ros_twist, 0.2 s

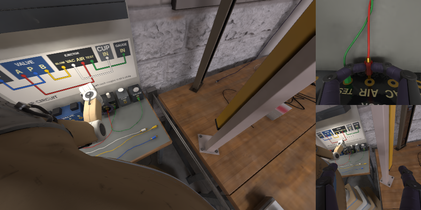R 242 -255 544, 45 78 -44, 76 -59 -27, 126, tips 0 -74 146, 0 74 147. L 308 555 36, 8 -6 -99, -80 60 -10, 8, tips 0 12 130, 0 -12 131. Base. Head 27 51. Camera 81 34 671, 56 29 -78, 45 -89 0

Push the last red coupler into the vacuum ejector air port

right_twist: {linear: {x: 0.000, y: 0.000, z: 0.000}, angular: {x: 0.00, y: 0.00, z: 0.00}}
right_gripper: {position: 0.126}
right_thumb: {thumb_x: 0.000, thumb_y: 0.000, thumb_z: 0.000}
right_index: {index_x: 0.000, index_y: 0.000, index_z: 0.000}
left_twist: {linear: {x: 0.025, y: 0.037, z: -0.003}, angular: {x: 0.00, y: 0.00, z: 0.00}}
left_gripper: {position: 0.000}
left_thumb: {thumb_x: 0.000, thumb_y: 0.000, thumb_z: 0.000}
left_index: {index_x: 0.000, index_y: 0.000, index_z: 0.000}
cmd_vel: {linear: {x: 0.000, y: 0.000}, angular: {z: 0.00}}
head: {pan: 0.00, tilt: 0.00}
